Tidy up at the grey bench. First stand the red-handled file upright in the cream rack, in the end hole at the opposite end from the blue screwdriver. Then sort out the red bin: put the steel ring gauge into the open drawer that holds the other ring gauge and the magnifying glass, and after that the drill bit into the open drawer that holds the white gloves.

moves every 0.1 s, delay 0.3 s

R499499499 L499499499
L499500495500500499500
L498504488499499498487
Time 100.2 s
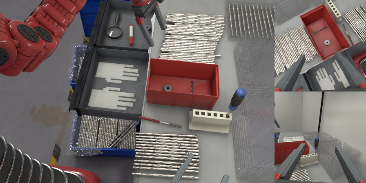C558 R544661301557507582582497443080e456654231 L519678421538590479450501413080e450628412

L497510475498498495500
L495517461497497492485
L493524449495496490500
L492527440494496489483
L491529435493496489500e457537469
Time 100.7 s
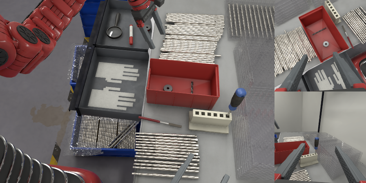C558 R544661301557507582582497443080e456654231 L519680417541589479451502413060e448630411

L491528433492495488494
L490528434492495487500
L490529436492495487500
L489533439493494488500e461532459
L489538444493493488500
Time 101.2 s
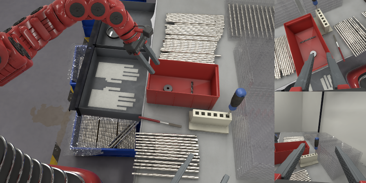C558 R544661301557507582582497443080e456654231 L516692393554581476457502410032e432643401

L489545454494492488500
L489553468495491488500
L492557482496491489500e477541467
L497557493498492491500e488540472
L500551498499493495500
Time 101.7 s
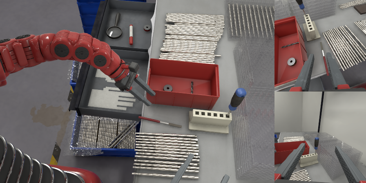C558 R544661301557507582582497443080e456654231 L513707370569568475466500406032e417656386

L504539500500495497500
L504524499
L502513500
hold
hold
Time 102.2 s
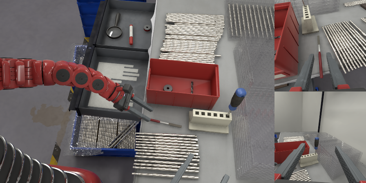C558 R544661301557507582582497443080e456654231 L513727367577560479474499403032e413670376

hold
hold
hold
hold
L499498501
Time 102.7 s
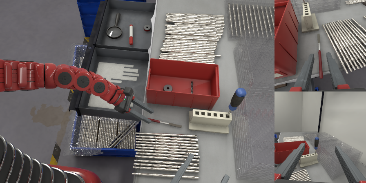C558 R544661301557507582582497443080e456654231 L513729367577560480475500403032e414672374

hold
L498498501
hold
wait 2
L500499500500500500495
L502503500
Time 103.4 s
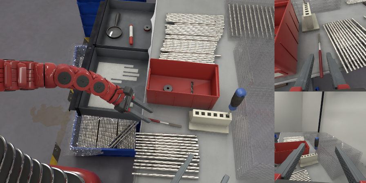C558 R544661301557507582582497443080e456654231 L513729367577560480475500403032e413672374

L504507500500500500497
L505512499
L505515499500499500500
L503514499
L501510500
L499506501
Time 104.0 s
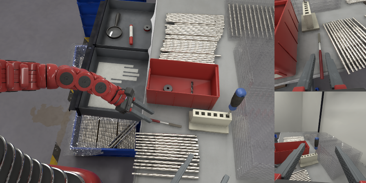C558 R544661301557507582582497443080e456654231 L514730367577560480475500403026e415673374

hold
hold
L499500500501500500474
hold
hold
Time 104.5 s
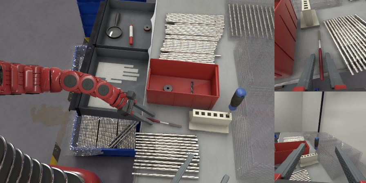C558 R544661301557507582582497443080e456654231 L515735367578560480475500403026e417675373

hold
hold
hold
hold
hold
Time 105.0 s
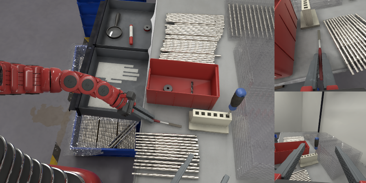C558 R544661301557507582582497443080e456654231 L515736367578560481475501403008e417675373

L499494501
L498489501
L499481501502503500500
L501476500505506500500
L506474499509511500500
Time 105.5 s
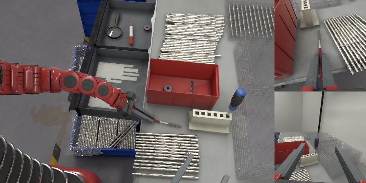C558 R544661301557507582582497443080e456654231 L515735367577560481475501403007e417675373

L510477499513514500500
L513480498515516500500e518486514
L514483497516518500500e522487513
L515484497516518501500e524487511
L516485497516518501500e527486512
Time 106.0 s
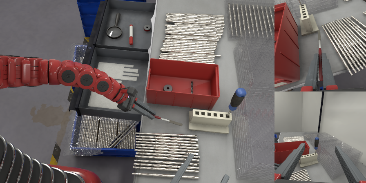C558 R544661301557507582582497443080e456654231 L516728367576562479469507405008e417669378

L517486497517518501500
L517486498517518501500
L517486498517518501500
L516486497517517502500
L516486497517517502500
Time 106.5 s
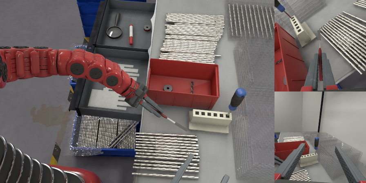C558 R544661301557507582582497443080e456654231 L522722366570568476447526419008e427664383

L517484497518517502500
L517484498518517502500
L516484498518517502500
L515484499518516502500e528488496
L515483500518516502500e528492493
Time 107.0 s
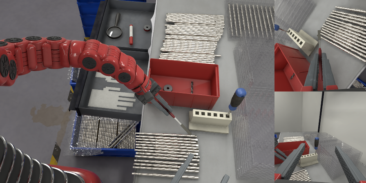C558 R544661301557507582582497443080e456654231 L530716365562575477428543446008e439657386

L516482500518516502500e528491492
L515482501519516503500e529487492
L515481500519515502500e529487491
L515481499519515503500e529488488
L514480499519515502500e528488488
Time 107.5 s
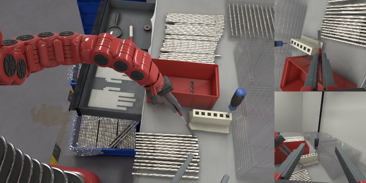C558 R544661301557507582582497443080e456654231 L536711365556581483418550473008e450651385

L513480499519515503500e528485488
L514478499520515503500e527483487
L514477498520514503500e527485484
L513477498520514503500e526488482
L512477498520514503500e524488481
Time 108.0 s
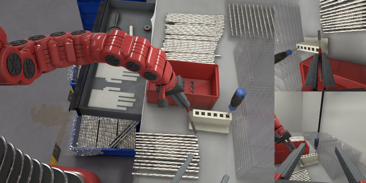C558 R544661301557507582582497443080e456654231 L543703365550587495414550508008e461646381

L512476498520514503500e523486481
L511475499520514503500e522488480
L510476499520514503500e521490479
L509477499520514503500e518490480
L508479500520513504500e516489480
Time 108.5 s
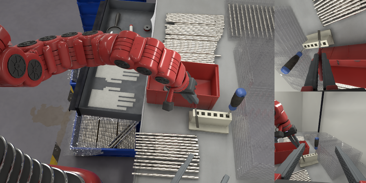C558 R544661301557507582582497443080e456654231 L548694364546588509417540538008e470640375

L508480502520513504500
L506486503520513504500
L506492504520513504500e507501481
L505501505518512503500
L503509504515510503500
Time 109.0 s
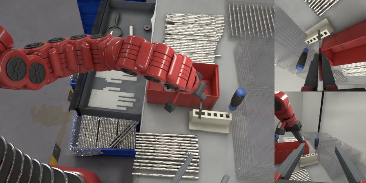C558 R544661301557507582582497443080e456654231 L553686364545586525425522563008e477636368

L502512504510506502500
L500512503
L498508502502501500500
L498504500
hold
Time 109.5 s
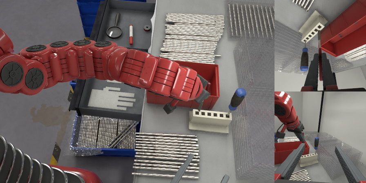C558 R544661301557507582582497443080e456654231 L555686366546581536435503576008e479637362

hold
hold
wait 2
L499498499
hold
hold
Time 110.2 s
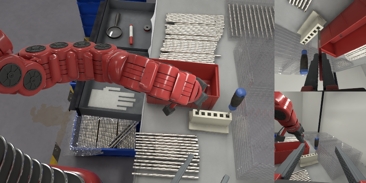C558 R544661301557507582582497443080e456654231 L555689366546580538436500577008e478638361

L498500499
L498501498
L498504498
L498508498
L499513499
L499517499
L499523500
L499528500
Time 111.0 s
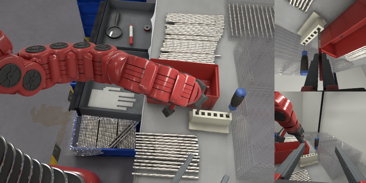C558 R544661301557507582582497443080e456654231 L555690365546580538436500577008e478639361

L498529500
L499527499
L499521500
L498514501
L499506500
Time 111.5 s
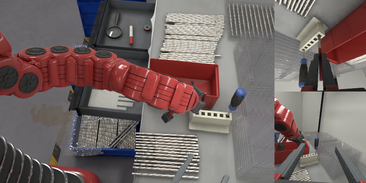C558 R544661301557507582582497443080e456654231 L555700365546580538436500577008e477644359

L499502500
hold
hold
hold
L499499500500500500520
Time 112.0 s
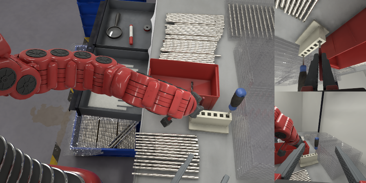C558 R544661301557507582582497443080e456654231 L555706365546580538436500577008e476647357

hold
hold
hold
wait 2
L497496499
L494492497e498502500
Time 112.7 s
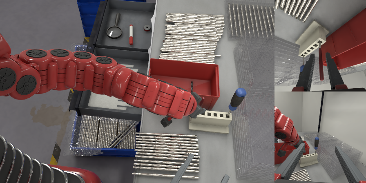C558 R544661301557507582582497443080e456654231 L555706365546580538436500577028e476647357

L490484493
L485475488
L480473487498497500500
L478477486494494499500
L478488489490490499500
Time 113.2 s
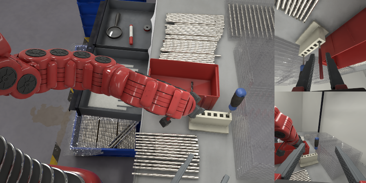C558 R544661301557507582582497443080e456654231 L553705364546580538437500577028e476647358

L479498493486487498500e493499510
L479505497484484498503e491500513
L479508501483483497500e488501517
L479508503483483497506e486502518
L480506505483483497500e485501520
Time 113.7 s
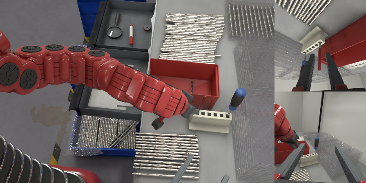C558 R544661300557507582582497443080e456654231 L545698359545583534431508571028e472645361

L482505508483483497503e484502520
L484504511482482497500
L487503514483482496503
L491502516483483496500e484501522
L494501517483483495503e486499522
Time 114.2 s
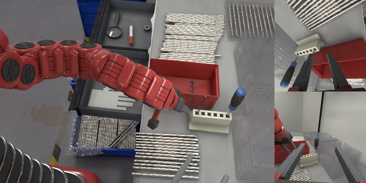C558 R544661301557507582582497443080e456654231 L537701360542588524417526549037e466645369

L497500519483483495500
L499498519483482495503
L500498520484482495500
L501496520484482495503
L501495520484482495500
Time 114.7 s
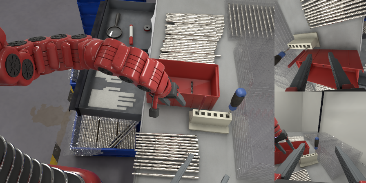C558 R544661301557507582582497443080e456654231 L534702366542590513410539519043e460646377

L500494521484482495503
L499494520484482495500
L498494521485482494500
L498494521485482494500e486510508
L497494522485482494500
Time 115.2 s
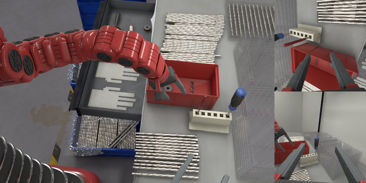C558 R544661301557507582582497443080e456654231 L534701375545589504412546487052e455647383

L497494521485482495500
L496495522485482495503
L496497523484481495500
L496499524484481495500
L496502524485481495500
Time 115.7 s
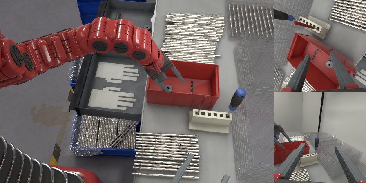C558 R544661301557507582582497443080e456654231 L534699383552586497423545456052e449650387

L496504524485482495500
L497508522485482495500
L497511521484482495500
L497516520484482496500
L496520516484482496500e492519494
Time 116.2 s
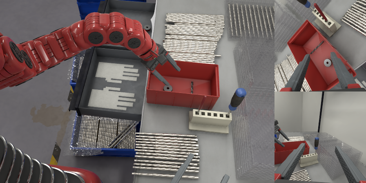C558 R544661301557507582582497443080e456654231 L532699393558581493441537428055e444653390

L497524512484482496500
L496530508484482496500
L496536505484482496500
L496541503486483496500
L498544501488485497500
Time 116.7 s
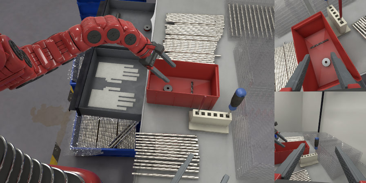C558 R544661301557507582582497443080e456654231 L532706401565575491463521409055e441659390

L499540500491489498500
L500531500495493499500
L500519499498496499500
L499510500
hold
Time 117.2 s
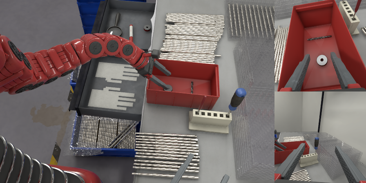C558 R544661301557507582582497443080e456654231 L531723402570570490484502401055e439668385

hold
L500499499500500500500
hold
hold
L501502499
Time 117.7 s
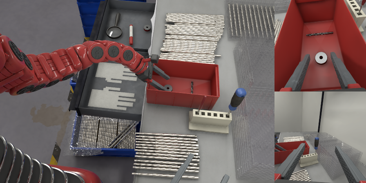C558 R544661301557507582582497443080e456654231 L531728402571570492488500401055e440670384

L503507499
L505512498
L505514498499499500500
L503513498
L502509499
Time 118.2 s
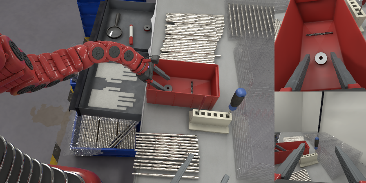C558 R544661301557507582582497443080e456654231 L532729402571570491488500401055e441670383

hold
hold
L499500500
L499499500501500500469
L499499500
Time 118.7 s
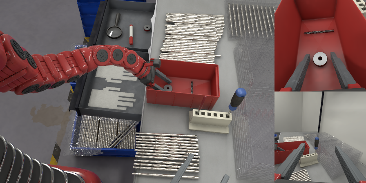C558 R544661301557507582582497443080e456654231 L534734401572569491488499401055e444672383

hold
hold
hold
hold
L498495500500500500490
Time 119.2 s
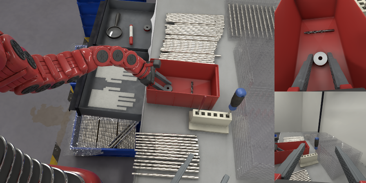C558 R544661301557507582582497443080e456654231 L534734401571569492488500401037e444672382

L497488500499500500490
L496473501499499500490e492495502
L495459502498498499500e487491504
L492445505498496499500e483486506
L489437508497495498500e481482510
L486434518497492498500e481479514
L484437527497489499500e483477517
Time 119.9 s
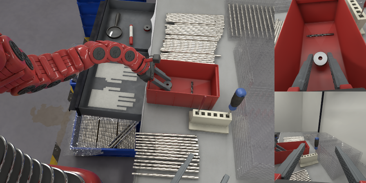C558 R544661301557507582582497443080e456654231 L532726402571570493490499400037e441670383

L482449542498487499500e487480519
L482462554499485500500
L483478565499484500500
L484488571500484500500
L484498575501484500500
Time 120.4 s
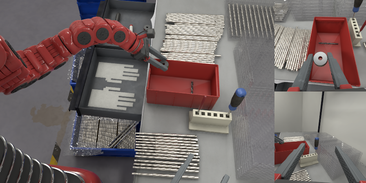C558 R544661301557507582582497443080e456654231 L526702412572569500504496400037e433662388

L483505576502484500500e506494523
L484507576502484500500e511496521
L484510576502484501500
L483512575502483502500
L484510576502483501500
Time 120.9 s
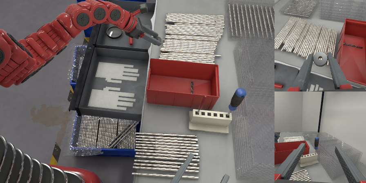C558 R544661301557507582582497443080e456654231 L521700441571569515525495403037e433657398

L482510575502483502500
L481509575502483502500
L481509572503483502500
L481508566502484502500
L483506553502486502500e525475528
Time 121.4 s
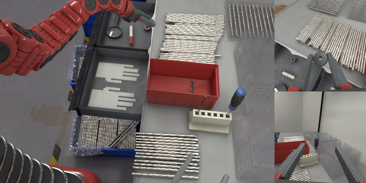C558 R544661301557507582582497443080e456654231 L515705471566569530544496411037e440653409

L487504538501490503500
L491501522
L496499510501497502500
hold
hold
